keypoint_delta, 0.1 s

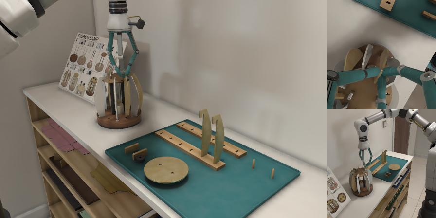R -141 277 969, 1 100 0, -84 1 -55, 1, tips 0 -8 199, 6 3 199, -5 3 199. Base. Camera 478, 0 39 92, 100 1 0

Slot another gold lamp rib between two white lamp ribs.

R498502504505500502497500497t500515495i492490496m509488495 B500500500
